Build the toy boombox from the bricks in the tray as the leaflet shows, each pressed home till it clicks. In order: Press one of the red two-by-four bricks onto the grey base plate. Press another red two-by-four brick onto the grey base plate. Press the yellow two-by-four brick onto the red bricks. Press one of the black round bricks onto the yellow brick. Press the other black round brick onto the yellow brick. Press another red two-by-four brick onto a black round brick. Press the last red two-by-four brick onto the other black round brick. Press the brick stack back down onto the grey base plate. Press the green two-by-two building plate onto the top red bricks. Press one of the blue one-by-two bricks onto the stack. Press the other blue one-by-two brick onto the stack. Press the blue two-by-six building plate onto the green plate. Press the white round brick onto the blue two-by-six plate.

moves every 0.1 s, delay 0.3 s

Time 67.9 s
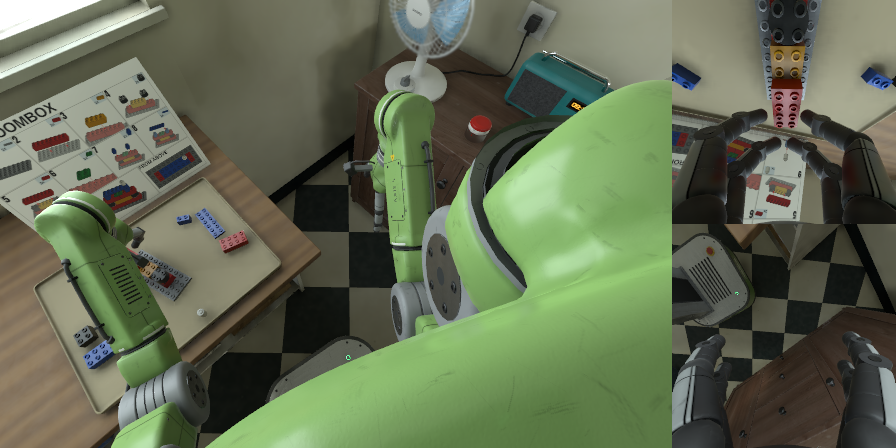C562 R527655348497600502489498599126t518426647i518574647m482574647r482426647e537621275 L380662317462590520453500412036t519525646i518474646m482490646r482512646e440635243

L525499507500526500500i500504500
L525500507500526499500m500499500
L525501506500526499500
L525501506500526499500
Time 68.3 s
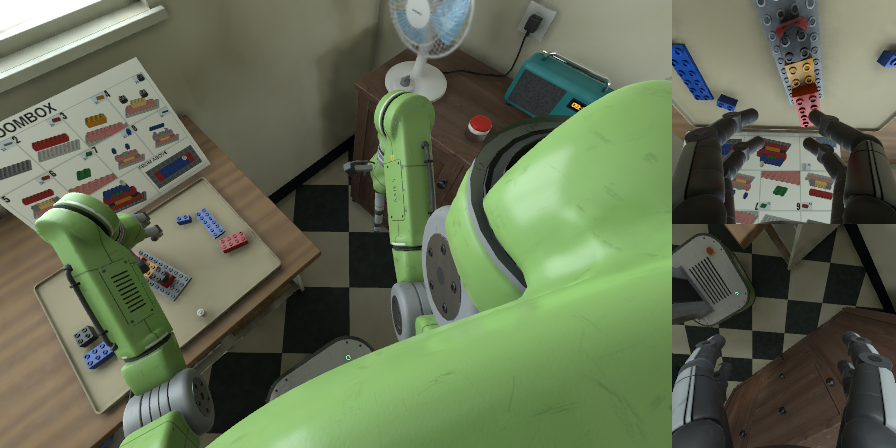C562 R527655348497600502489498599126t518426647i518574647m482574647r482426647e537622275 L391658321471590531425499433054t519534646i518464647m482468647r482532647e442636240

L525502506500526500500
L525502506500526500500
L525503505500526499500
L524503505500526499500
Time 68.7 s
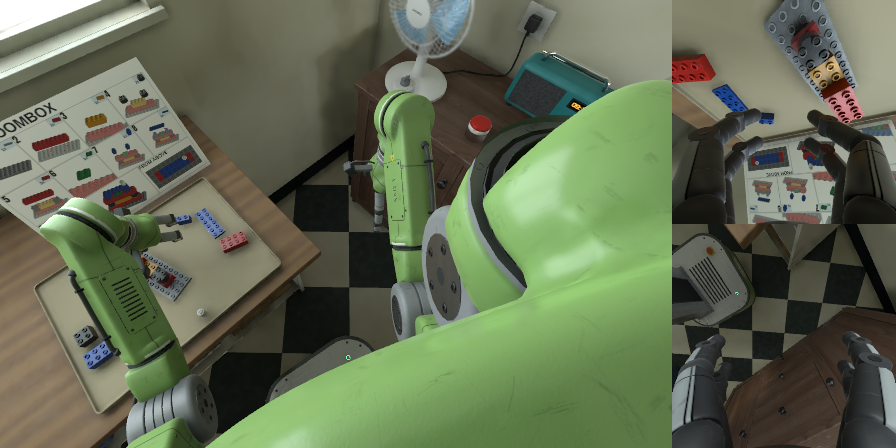C562 R527655348497600502489498599126t518426647i518574647m482574647r482426647e537622275 L403658324486591540405499468051t519533646i518466647m482467647r482533647e443636239

L525504505500526500500
L525504505500525500500
L525504505500525499500
L524504505500526499500
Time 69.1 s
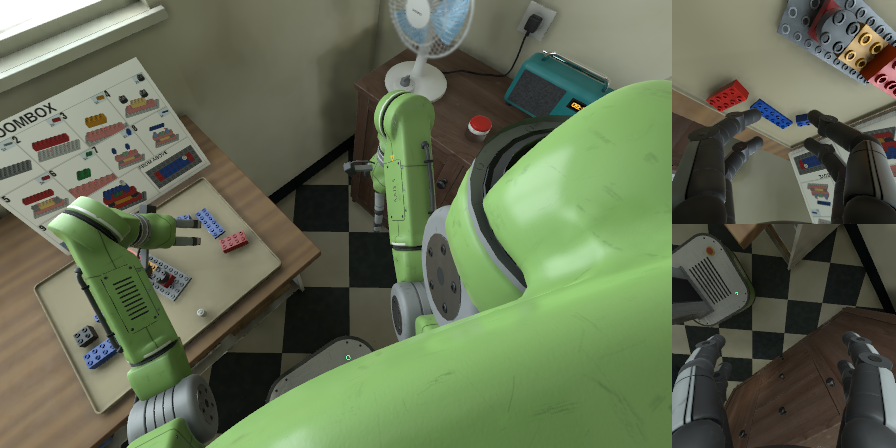C562 R527655348497600502489498599126t518426647i518574647m482574647r482426647e537622275 L414660328503591542400500507051t519533646i518466647m482467647r482533647e444636239

L524505504500526500500
L524507504500526500500
L523508504500526500500
L521509503500526500500
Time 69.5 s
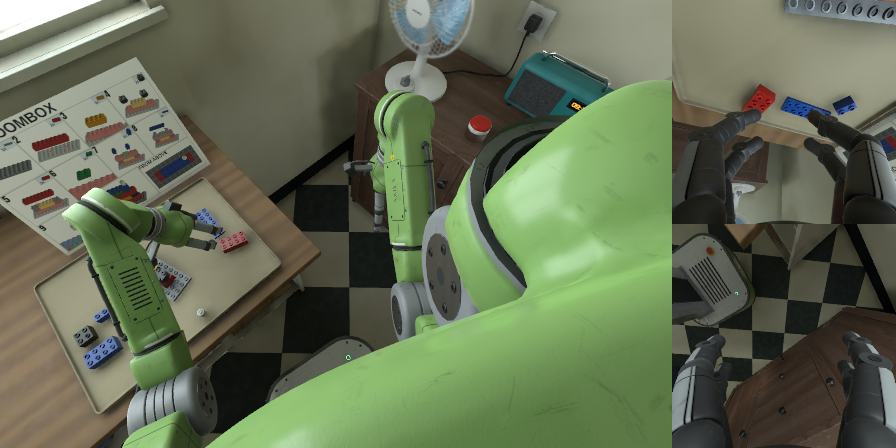C562 R527655348497600502489497599126t518426647i518574647m482574647r482426647e537622275 L425662330519591537411500545051t519533646i518466647m482467647r482533647e443634242

L519513502500525500500
L515515501500523500500
L509513500500514500500
L503510499
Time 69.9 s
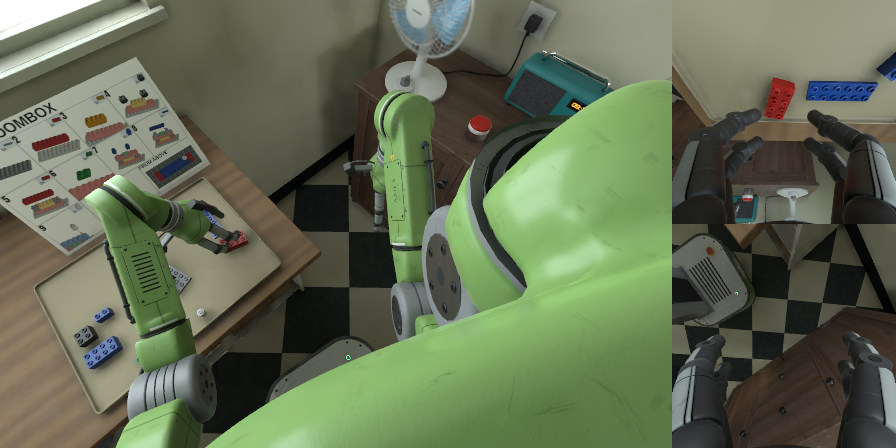C562 R527655348497600502489497599126t518426647i518574647m482574647r482426647e537622275 L436666332531591527435500576051t519533646i518466647m482467647r482533647e443632247

L501505499
L500501499
hold
hold
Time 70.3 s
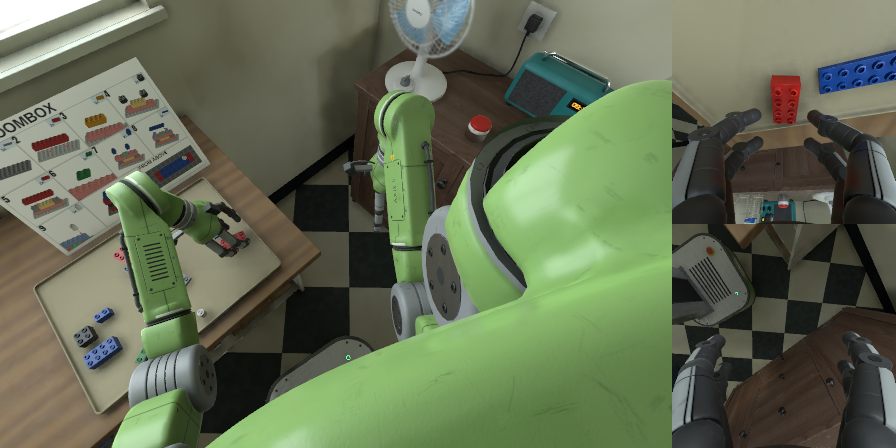C562 R527655348497600502489498599126t518426647i518574647m482574647r482426647e537622275 L440671332536591519453500589051t519533646i518466647m482467647r482533647e443632250

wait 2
L500503499t500498500i500503500m500503500r500497500
L500506499t500495500i500505500m500505500r500495500
L500506499i500505500m500505500
L500505500501500500500t500495500i500505500m500505500r500495500
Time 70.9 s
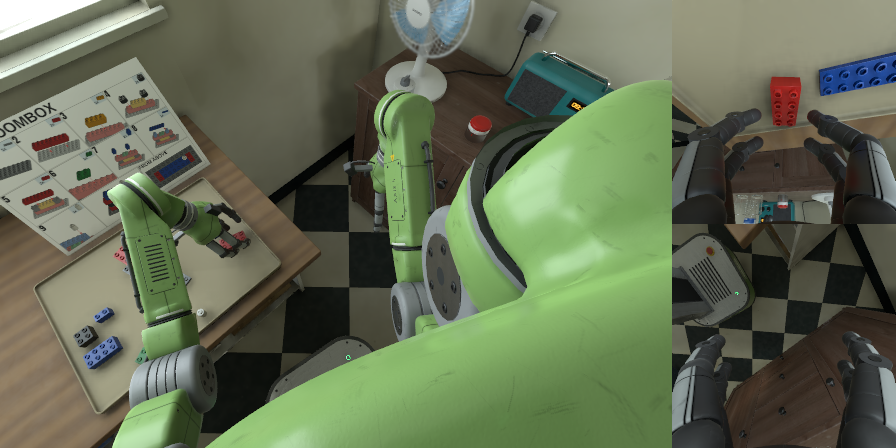C562 R527655348497600502489498599126t518426647i518574647m482574647r482426647e537622275 L440672332536591519453500588051t519533646i518466647m482467647r482533647e443632249

L500504500t500495500i500505500m500505500r500495500
Lt500495500i500505500m500505500r500495500
Lt500495500i500505500m500505500r500495500
L500500498t500495500i500505500m500505500r500495500
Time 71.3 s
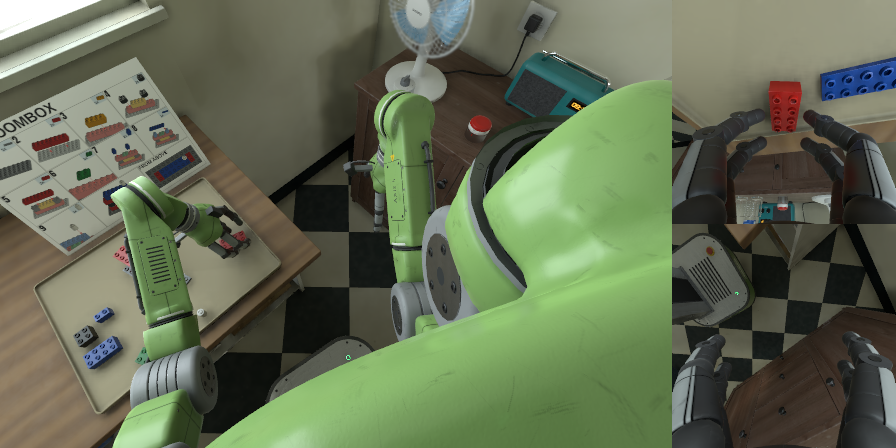C562 R527655348497600502489498599126t518426647i518574647m482574647r482426647e537622275 L440675333536591519453500588040t519528646i518472647m482472647r482528647e443633249

Lt500495500i500505500m500505500r500495500
Lt500501500i500501500m500505500r500495500
Lt500501500m500505500r500495500
Li500500499m500505500r500495500
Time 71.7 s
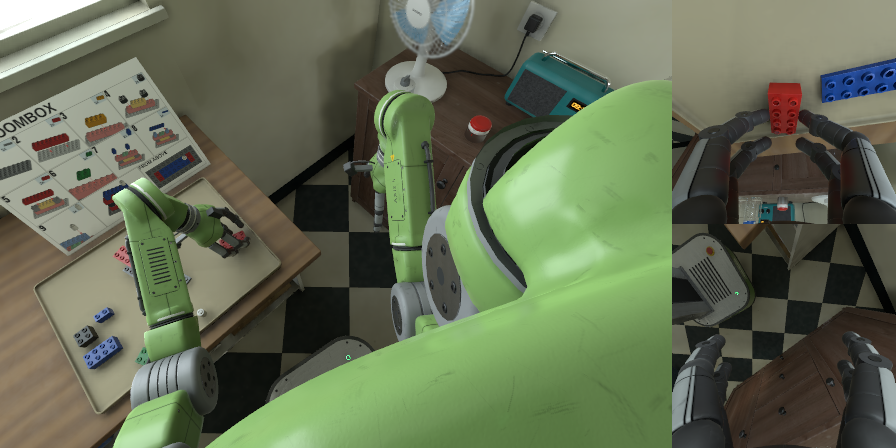C562 R527655348497600502489498599126t518426647i518574647m482574647r482426647e537622275 L440676333536591520453500588029t519522647i518477647m482478647r482522647e443633249

Lm500505500r500495500
Lm500505500r500495500
Lm500505500r500495500
Lm500505500r500495500
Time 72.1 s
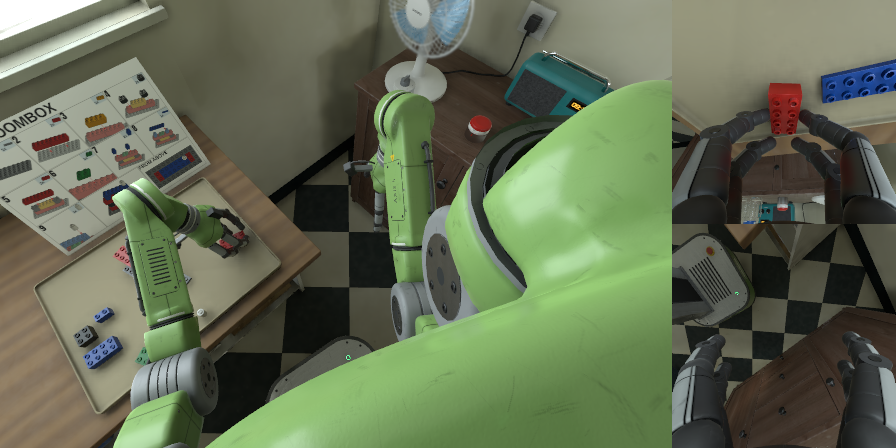C562 R527655348497600502489498599126t518426647i518574647m482574647r482426647e537622275 L440676332536591520453500588030t519523647i518477647m482484647r482516647e443633249

Lm500505500r500495500
Lm500505500r500495500
Lt500498499i500501500m500502499r500499499
Lt500488496i500516495m500514493r500486493
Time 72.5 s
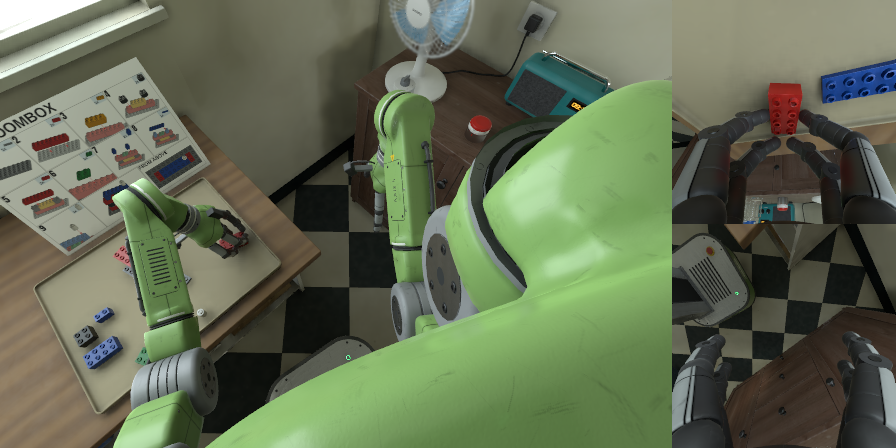C562 R527655348497600502489498599126t518426647i518574647m482574647r482426647e537622275 L440676332536591520453500588030t519523647i518477646m482490647r482510647e443633249

Lt500478491i500529487m500527483r500473483
Lt500473487i500538480m500534476r500466476
L500498499t500474488i500537481r500467477
L500493499
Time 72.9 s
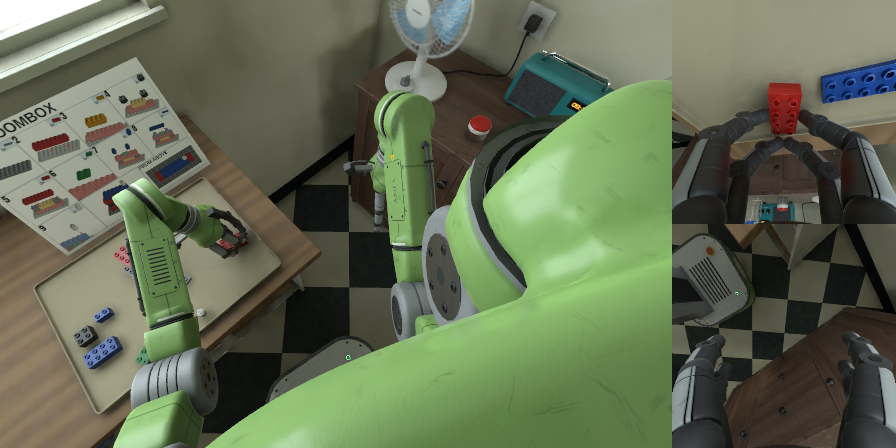C562 R527655348497600502489498599126t518426647i518574647m482574647r482426647e537622275 L440676332536591520453500588028t519521646i518478646m482494646r482506646e443633249

L498488498500499500500
L493485496500492500500
L489484494500485500500
L487486492500480500500
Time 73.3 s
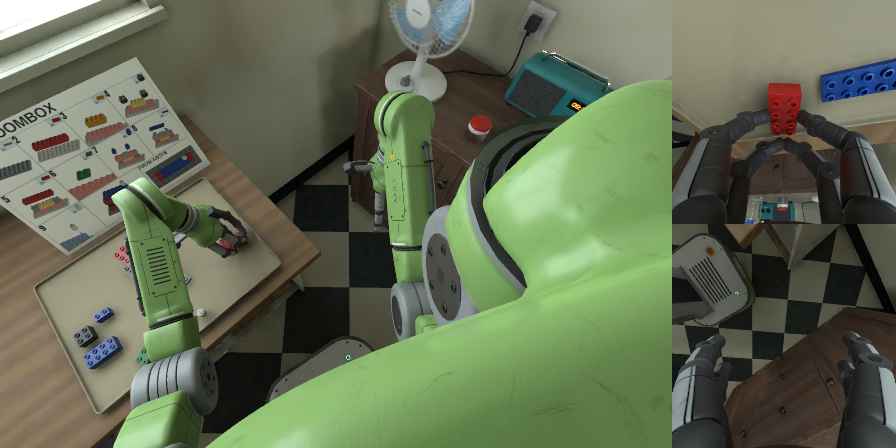C562 R527655348497600502489498599126t518426647i518574647m482574647r482426647e537622275 L440675332536591520453500588025t519520646i518479646m482495645r482505645e443633249

L485489492500477500500
L485491493500475500500
L485492493500475500500
L485492492499476500500
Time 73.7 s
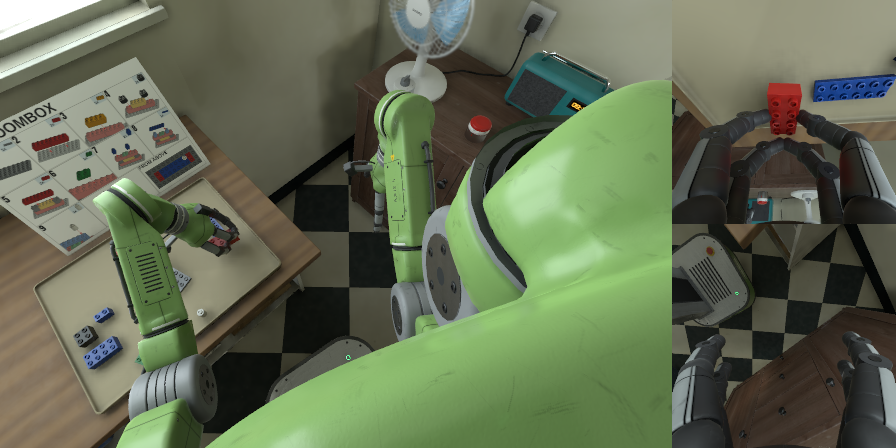C562 R527655348497600502489498599126t518426647i518574647m482574647r482426647e537622275 L436668331531591527436499577025t519520646i518479646m482495645r482505645e443633245

L484492492500476500500
L483493492500476500500
L483493491500476500500
L484493491500476500500
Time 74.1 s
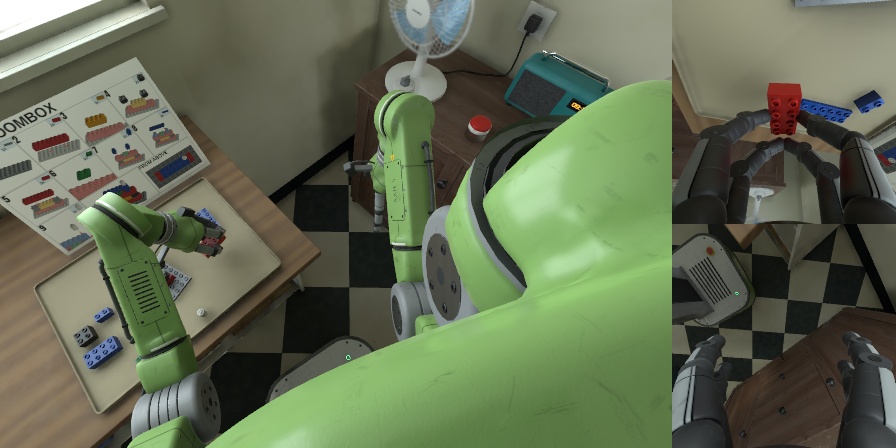C562 R527655348497600502489498599126t518426647i518574647m482574647r482426647e537622275 L429665328521591535415499552025t519520646i518479646m482495645r482505645e445635239

L484494491500475500500
L484494491500475501500
L484494491499476501500
L484495490499476500500
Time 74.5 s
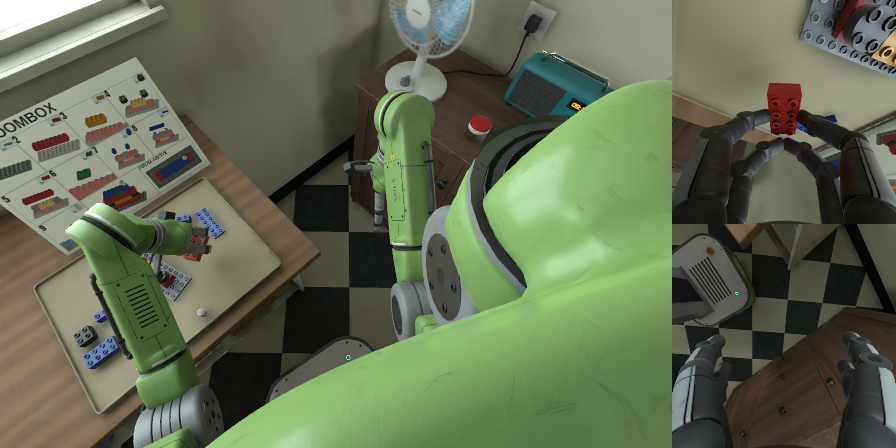C562 R527655348497600502489498599126t518426647i518574647m482574647r482426647e537622275 L421662324505591541401500513025t519520646i518479646m482495645r482505645e446637235

L483495490500476500500
L483495490500476500500
L483495489500476500500
L483495489500475501500
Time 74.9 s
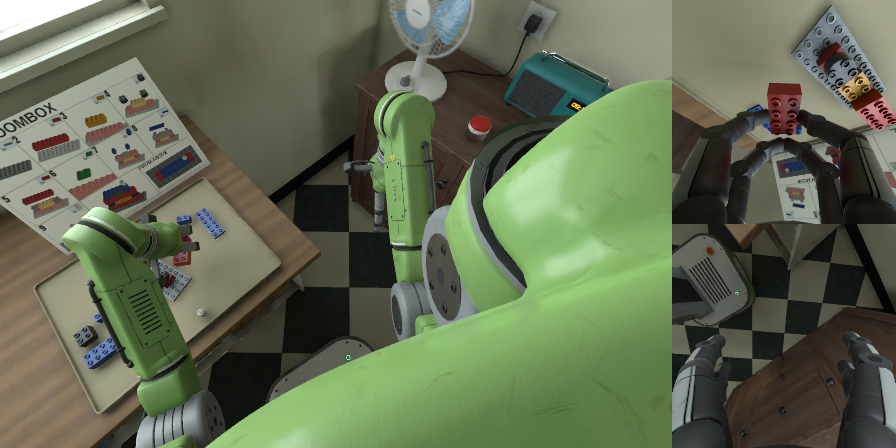C562 R527655348497600502489498599126t518426647i518574647m482574647r482426647e537622275 L413659321490591539403500475025t519520646i518479646m482495645r482505645e447637233

L484496489500475501500
L484496489500476500500
L483497489499476500500
L484500489499477500500
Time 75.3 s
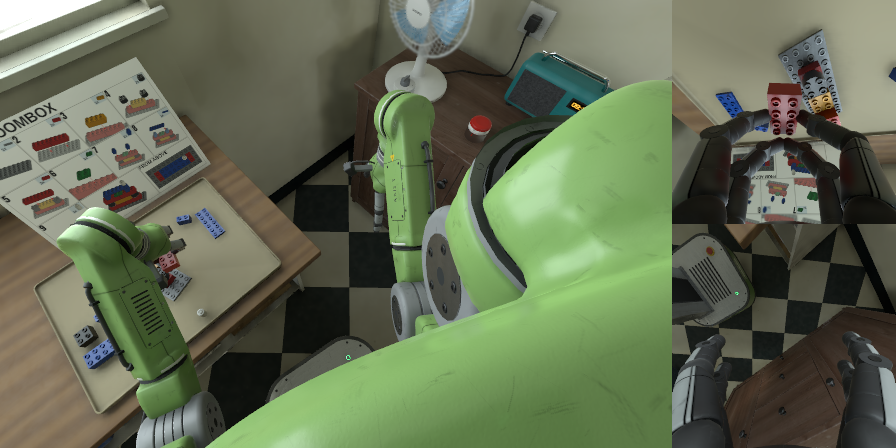C562 R527655348497600502489498599126t518426647i518574647m482574647r482426647e537622275 L405657316476591533419500441025t519520646i518479646m482495645r482505645e447637233

L486503490500479500500
L491505494500488500500
L497505497
L500503498
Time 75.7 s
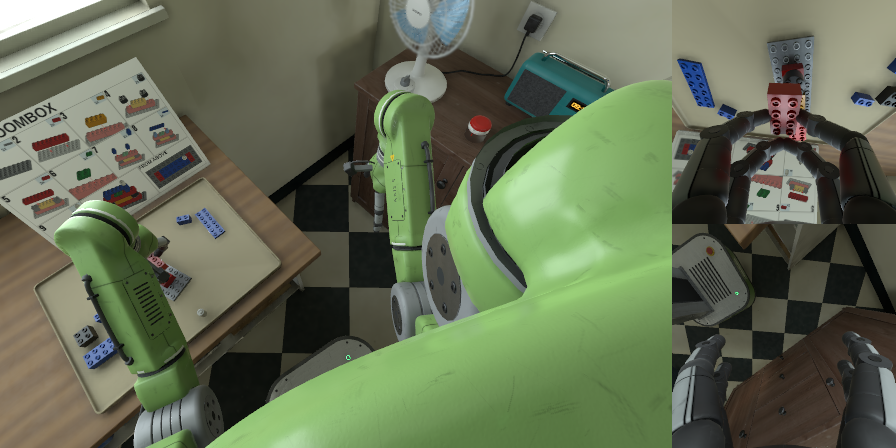C562 R527655348497600502489498599126t518426647i518574647m482574647r482426647e537622275 L398656312467591524442500419025t519520646i518479646m482495645r482505645e446636236

L500501499500500501500
hold
L501499499
hold
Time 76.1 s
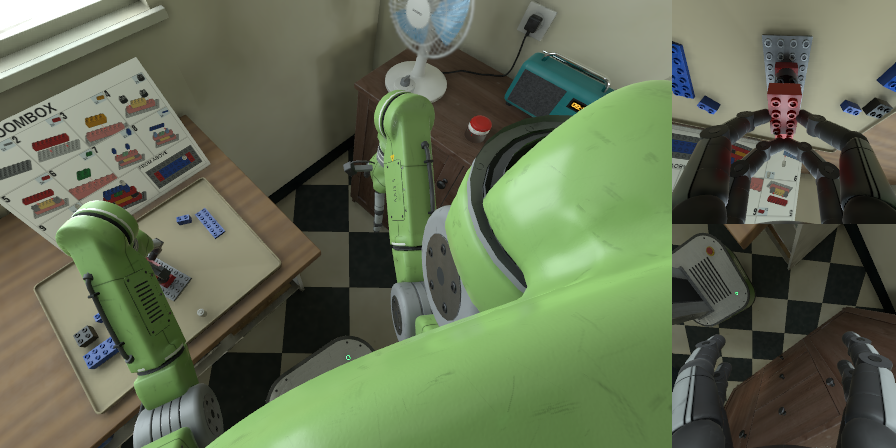C562 R527655348497600502489498599126t518426647i518574647m482574647r482426647e537622275 L395658309464591518455500411025t519520646i518479646m482495645r482505645e446637236

hold
hold
L499502498
L498506498500499500500
L498508499
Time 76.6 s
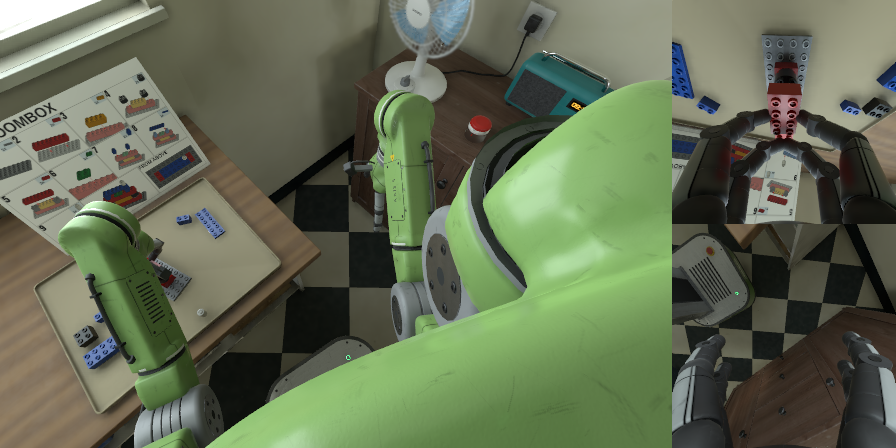C562 R527655348497600502489498599126t518426647i518574647m482574647r482426647e537622275 L395659309463591518455499411025t519520646i518479646m482495645r482505645e446637236

L499507499
L500506499501500500500
L499505499
L499503500
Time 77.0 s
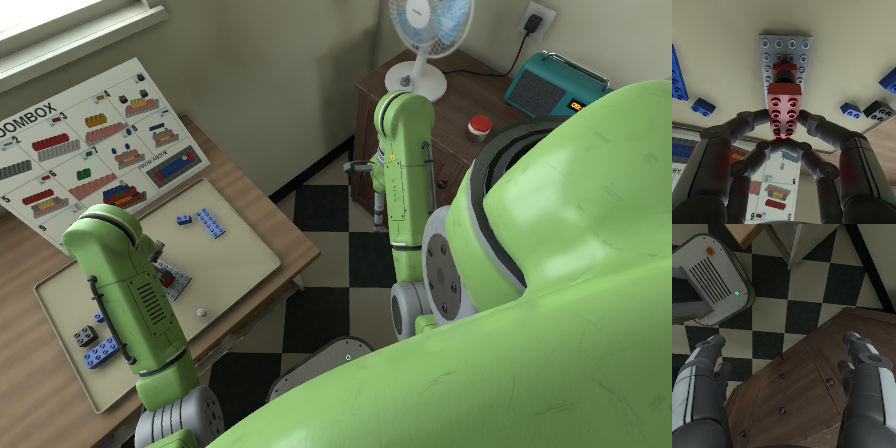C562 R527655348497600502489498599126t518426647i518574647m482574647r482426647e537622275 L394661309463591518455499410025t519520646i518479646m482495645r482505645e446637235

L500502500
hold
L501501499
hold
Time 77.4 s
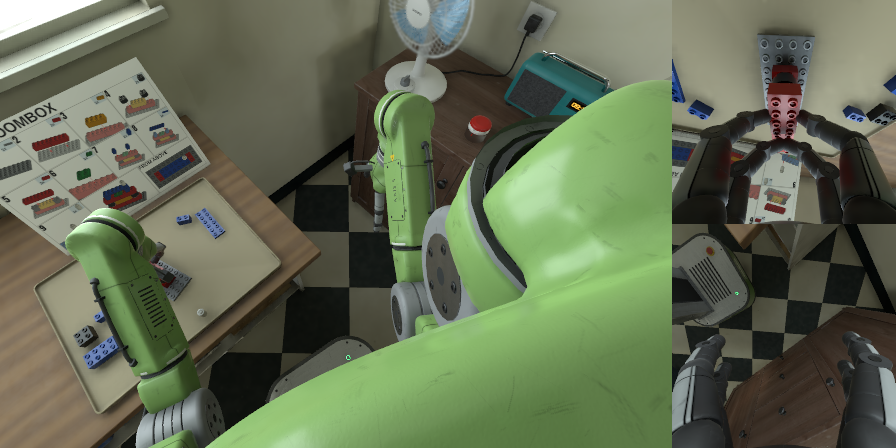C562 R527655348497600502489497599126t518426647i518574647m482574647r482426647e537622275 L394663309463591518455500410025t519520646i518479646m482495645r482505645e447638234

hold
hold
L499500498
L499500498500501500500
hold
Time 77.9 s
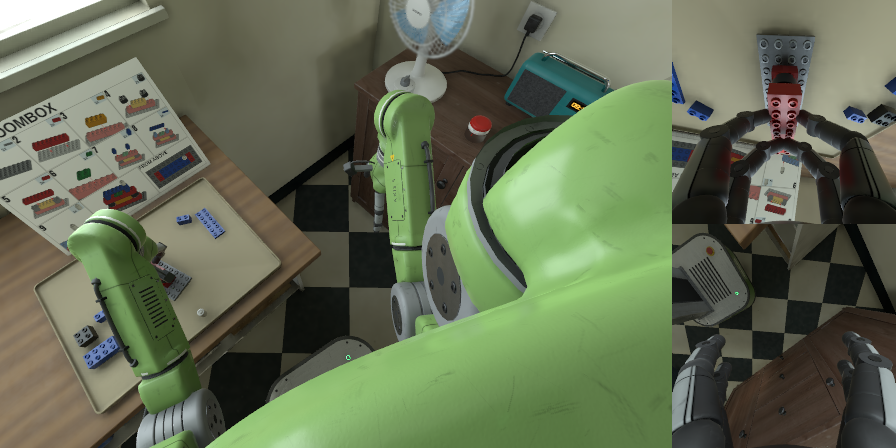C562 R527655348497600502489498599126t518426647i518574647m482574647r482426647e537622275 L394664309463591518455500411025t519520646i518479646m482495645r482505645e447638234

L500502499
L501505499
L501509499
L500513499
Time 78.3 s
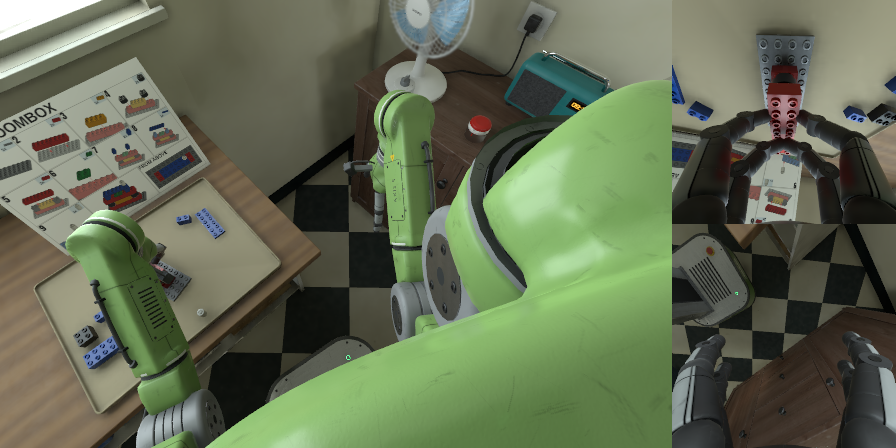C562 R527655348497600502489498599126t518426647i518574647m482574647r482426647e537622275 L394664309463591519455500411025t519520646i518479646m482495645r482505645e447638234

L500516499
L500518499
L500520499
L500520499
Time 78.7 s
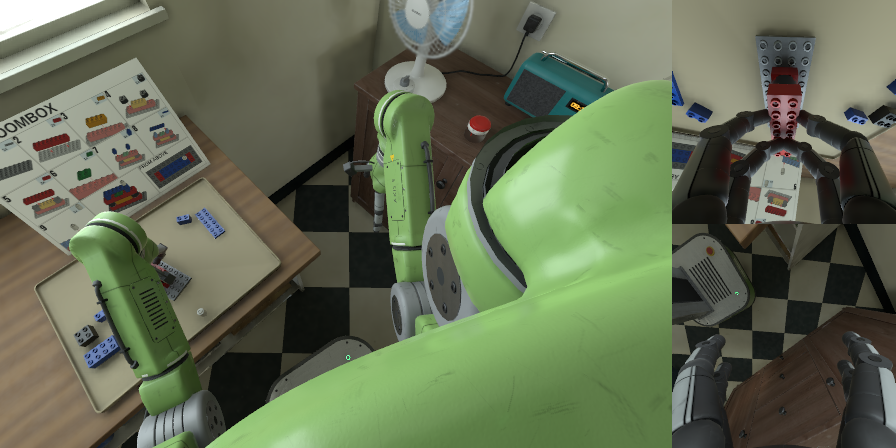C562 R527655348497600502489497599126t518426647i518574647m482574647r482426647e536622276 L393665310463591519455500411024t518520645i518479645m482495645r482505645e446639234

hold
hold
Rt500501500
Rt500517507i500492504m500492504r500508504
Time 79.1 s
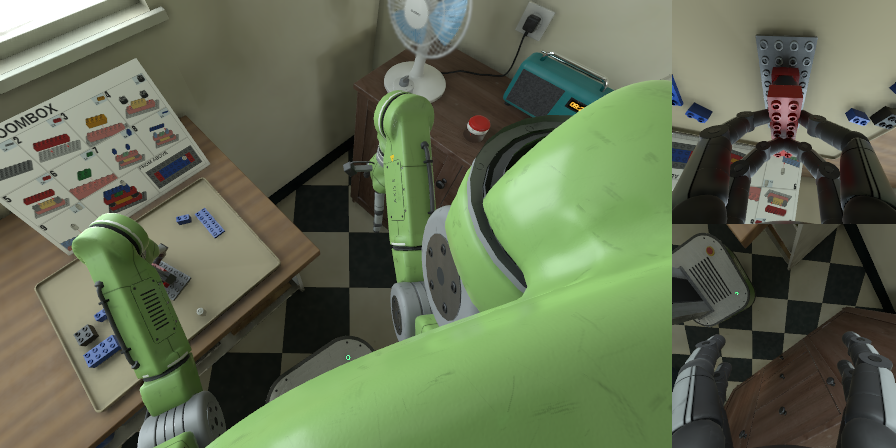C562 R527655348497600502489497599126t518426647i518574647m482574647r482426647e536622277 L393666310462590520455501411024t518520645i518480644m482496645r482505645e446639234

Rt500550510i500474509m500474509r500526509
Rt500579501i500451510m500451510r500549510
Rt500592478i500451506m500451506r500549506
Ri500459500m500459500r500541500
Rt500530483i500476498m500476498r500524498 Lr500468478
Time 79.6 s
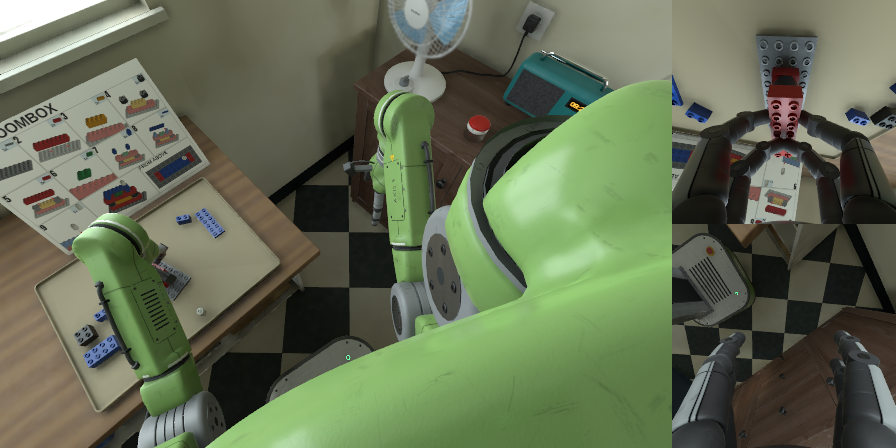C562 R527655348497600502489497599103t518447654i518566651m482566651r482434651e536622277 L393666310462590520455501411024t518520645i518480644m482496645r482505645e446639234

Rt500517488i500488499m500492499r500508499 Lm500531477r500469478
Rt498510492i500480496m500497497r500503497 Li500535483m500530478r500470478
Rt492500497i500474485m500495486r500505486
Rt486483503i500475466m500495467r500505467 Lm500529478r500471478
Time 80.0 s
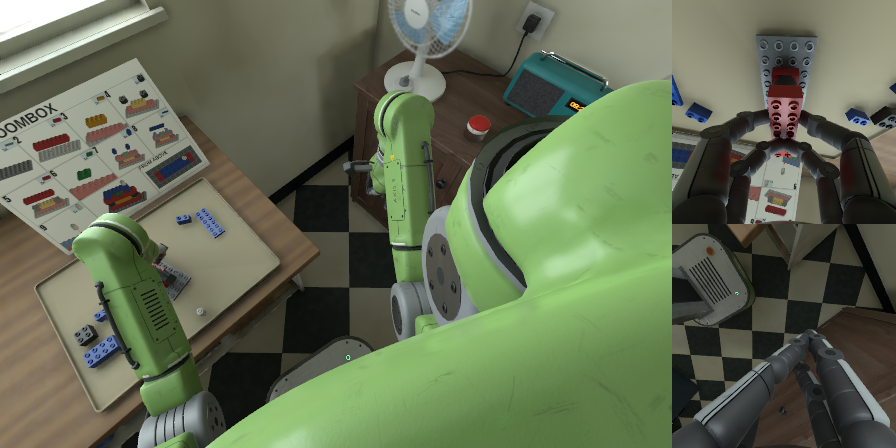C562 R527655348497600502489497599000t518522644i518532658m482512656r482488656e536622277 L393666310462590520455501411024t518520645i518480644m482496645r482505645e446639234

Rt485477502i500481457m500503459r500497459 Lm500528478r500472479
Rt490480502i500490462m500505467r500495467 Lm500527479r500473479
Rt497493499i500502480m500504485r500496485 Lm500526480r500474480
Rt498498500i500504494m500504497r500496497 Lm500525481r500475481
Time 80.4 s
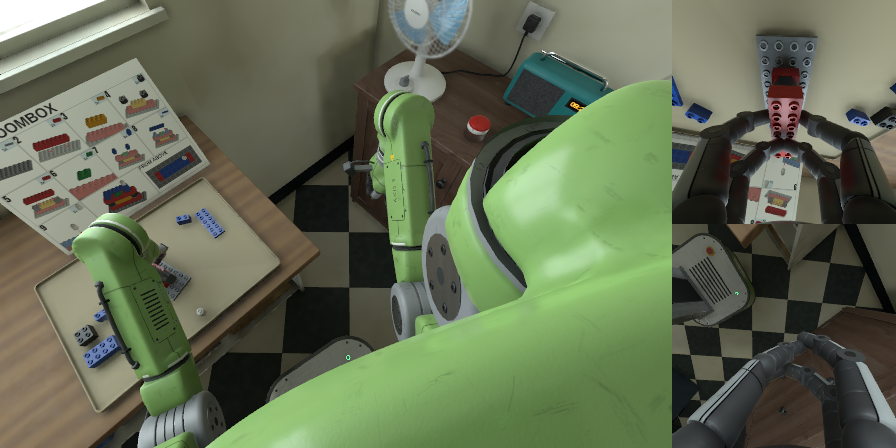C562 R527655348497600502489497599000t511517644i518523649m482506642r482494642e536622277 L393666310462590520455501411024t518520645i518480644m482496644r482505644e446639234

Ri500502497m500501498r500499498
Rt499500500i500501498 L500516498t500480492i500527489m500517488r500483488
R498500503501498498500i500500499 L500509498t500493498i500510498m500501497r500499497
R498499505502495496500m500500499r500500499 L500502498t500501500i500500501m500492501r500508501
R498498507503491494500e499496500 L500499499t500501500i500499500m500492501r500509501e501501498
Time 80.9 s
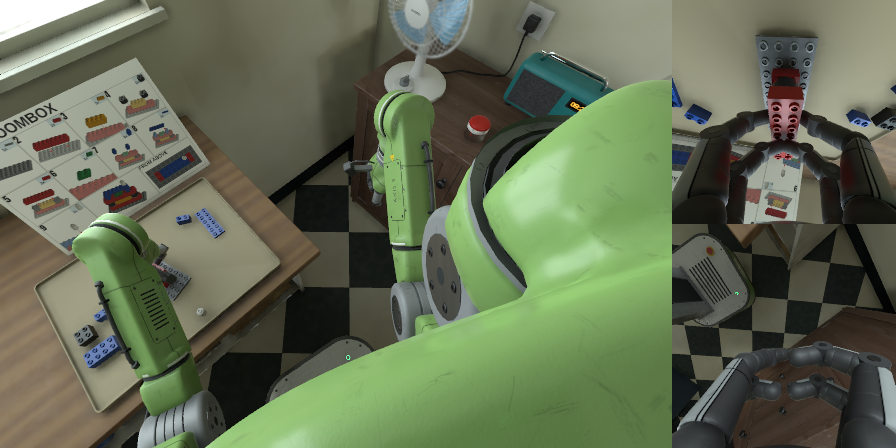C562 R527655348497600502489497599000t500499646i518512610m482511611r482489611e536622276 L393666310463591519455500411024t518521645i518480644m482495642r482505641e446639234

R498497509505487492500t500500501i500499499e499493499 L500496499t500502500m500492502r500508502e500502501
R498497511507482488500e499497500 L500492499t500502500i500499500
R497496514508478485500e498501501 L500490499t500506500i500495500m500492502r500507502
R495495517509475483500e498503501 L500493499t501511500i500488501m500482503r500517503
